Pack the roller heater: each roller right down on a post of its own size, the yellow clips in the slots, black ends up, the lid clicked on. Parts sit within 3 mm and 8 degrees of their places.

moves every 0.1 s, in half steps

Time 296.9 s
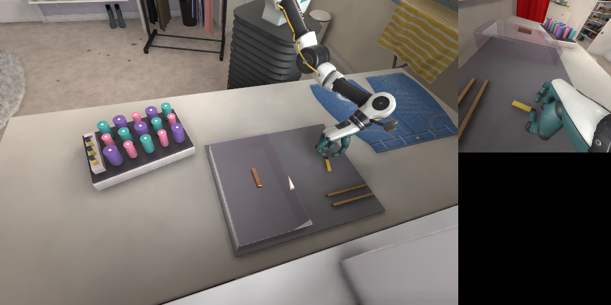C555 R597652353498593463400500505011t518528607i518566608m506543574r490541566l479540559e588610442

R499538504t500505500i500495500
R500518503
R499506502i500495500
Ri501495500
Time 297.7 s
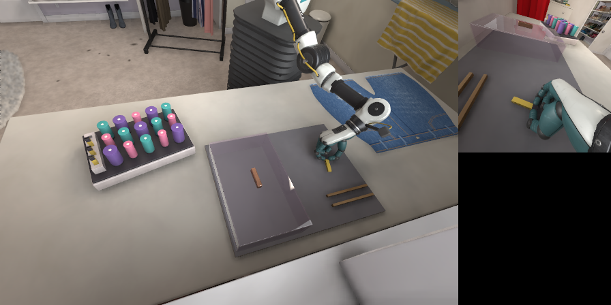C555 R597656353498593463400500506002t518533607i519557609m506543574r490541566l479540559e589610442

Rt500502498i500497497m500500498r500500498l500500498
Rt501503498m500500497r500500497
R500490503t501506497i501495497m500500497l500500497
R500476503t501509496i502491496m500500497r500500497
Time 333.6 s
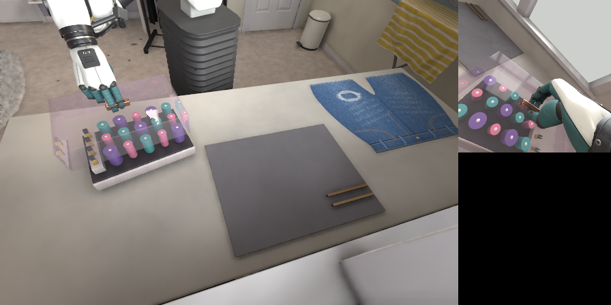C555 R432603356500600500548500412008t515536624i523559625m506559625r490543556l478542551e393589444

R515552495506498500500t501520492m499490495
R509562484507500501500t501519493i498491497
R506558481509502502500m499490495
R505548485506502502500
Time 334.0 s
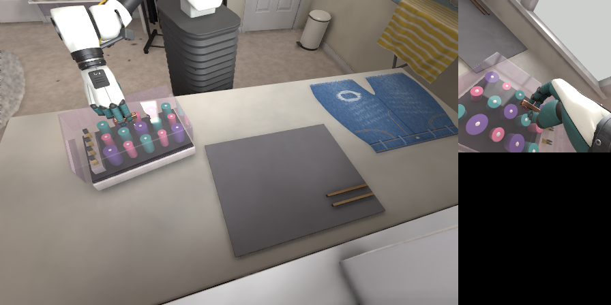C555 R434614354500600505548504413009t514536624i523559625m506559625r490543556l478542551e400597443

R502524494
R500506500502500501500t502518493
hold
hold
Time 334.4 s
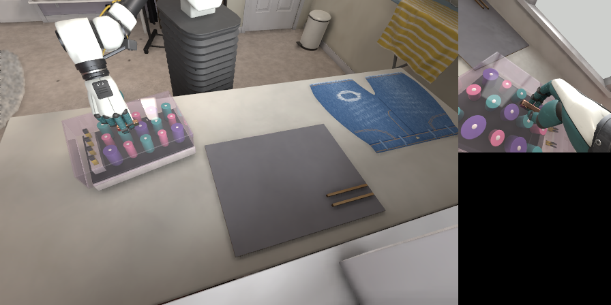C555 R434618352499600507548506412009t514535624i523559625m506559625r490543556l478542551e404599442

hold
hold
hold
R497500503501502498500
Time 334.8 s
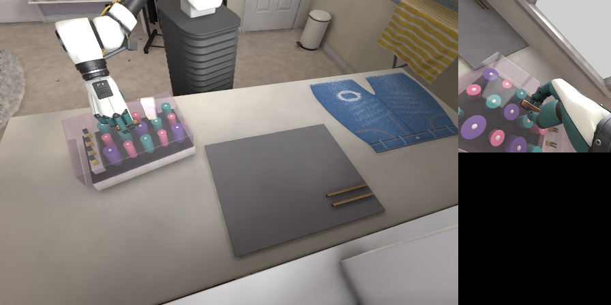C555 R434618352499600507548506412009t515535624i523559625m506559625r490543556l478542551e404599442

R495506503501502496500
R492508509
R493502518
R496496523
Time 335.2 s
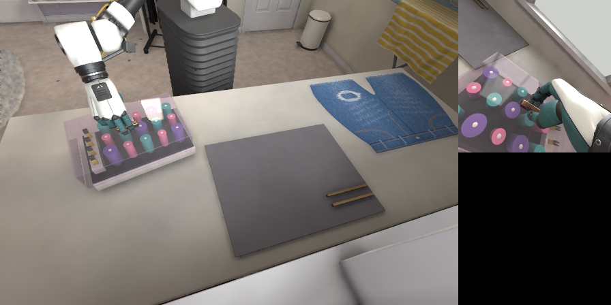C555 R433620353501600507547506412009t515535624i523559625m506559625r490543556l478542551e401598444

R498496524498498499500
R502498523496498499500
R506500521494498498500
R506502518494498498500
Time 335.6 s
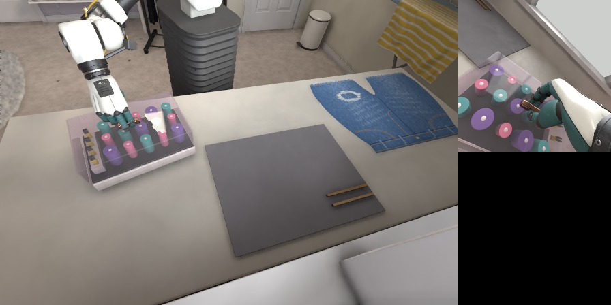C555 R433621357502600505548504412009t515535624i523559625m506559625r490543556l478542551e393595448

R502502513494498498500
R502504504493500499500
R501504498
R498504496
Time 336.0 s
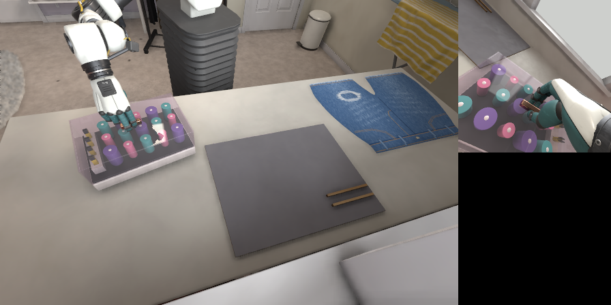C555 R434623357502600501549500413009t515535624i523559625m506559625r490543556l478542551e389593450

R494500498
R494500500i499492497m499491496
R496500505
R499500504
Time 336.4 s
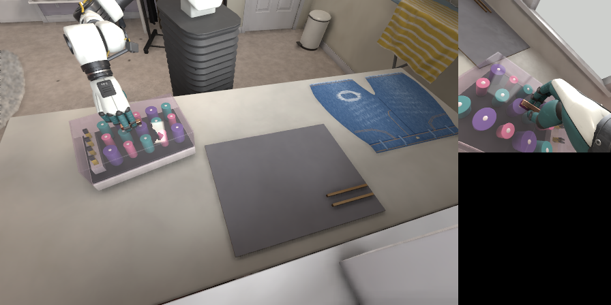C555 R433623357503600501549500413009t515535624i523559625m506559625r490543556l478542551e389593450

hold
hold
R497510503t502521492i498490496m500490495
R497520503t502526489i498487495m500487494
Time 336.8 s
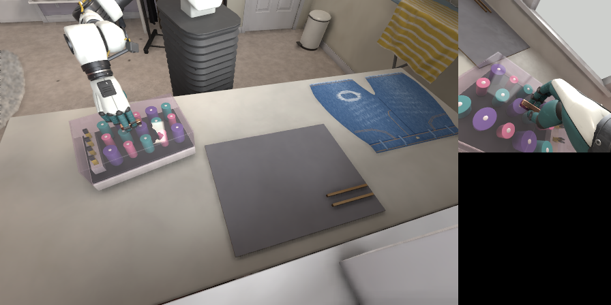C555 R433623357503600501549499413009t515536624i523559625m506559625r490543556l478542551e389593450

R497530503500500500500t502527488
R499538502i498486494
R499538502t503528488i498487495
R499538502
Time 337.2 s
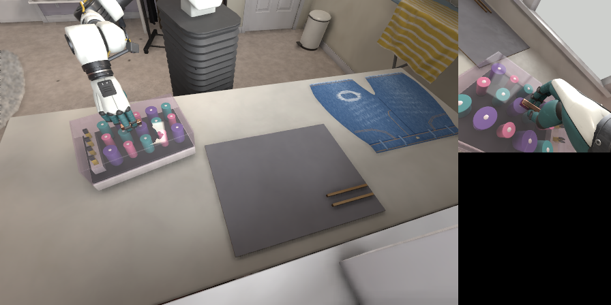C555 R433623358503600499549498413008t515537624i524560625m507560625r490543556l478542551e389593450

Rt503528488
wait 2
R499518502
R499500502t503527488
R500490500
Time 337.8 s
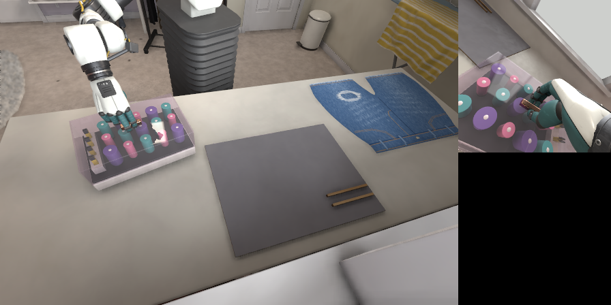C555 R433623357503600501549499413008t516536624i524560625m507560625r490543556l478542551e389593450

R499484502
hold
Rt502526489i497488496m499487494
hold
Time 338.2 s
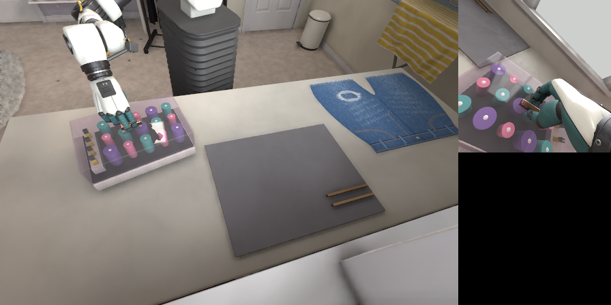C555 R433623357503600501549500413008t516536624i524560625m507560625r490543556l478542551e388592450

Rt502525489i498489496m499488494
Rt502524490
Rt501512496i499494498m499494498
Rt500501500i499500500m500499500
R500484503t500498500i499502500m500502500
Rt500496500i500504500m500504500
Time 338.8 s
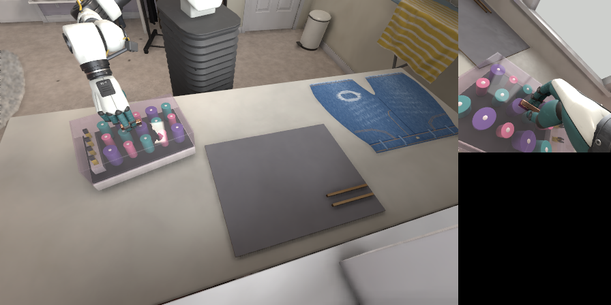C555 R433622357503600501549499413012t516534625i523561626m507561626r490543556l478542551e388591450

R500480503t500492499i500508499m500508499r500499502l500499501
R500468503t500492500i500507500r500500504l501497503
R508450507t499489500i500510500m499509500r500499504l500499504
R524440515t499481500i500519500m499518500r500497504l500499503
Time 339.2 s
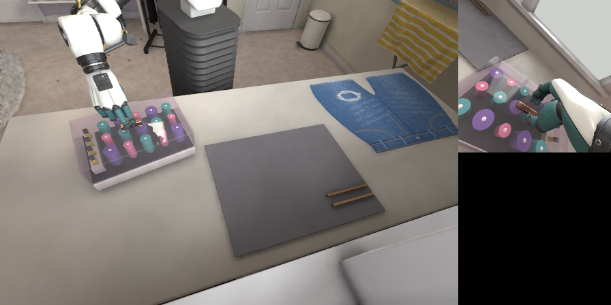C555 R433617357503600501549499413029t516526624i523569625m507569625r490543559l478540553e388590449

R548440528t500471500i500528500m499528500r500497504l501499506
R571450540t500470500i500531499m500532500r500499505
R589458547t500478499
R596462551t500488498r500500502
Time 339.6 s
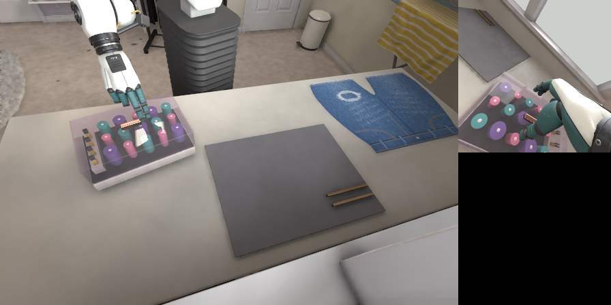C555 R445607363503600501549499413096t515492624i523604625m507603626r490540565l479539559e394595446

R597462549r500500501
R592464547
R577468539
R558474531
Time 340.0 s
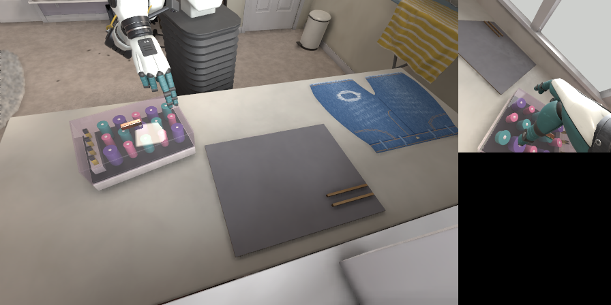C555 R462601372503600501549499413096t515488623i523606624m507606626r490540566l479539559e414606441

R533484520
R515490510
hold
hold
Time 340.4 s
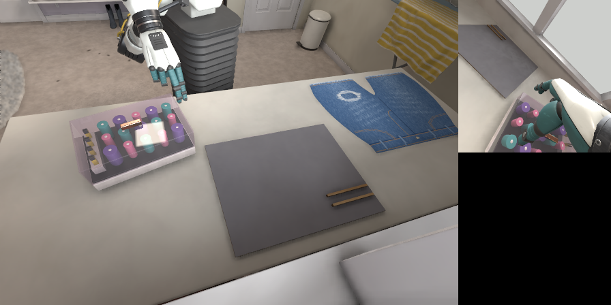C555 R467599374503600501549499413096t515488623i523606624m507606626r490540566l479539559e421608439

hold
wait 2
R502498501
hold
hold
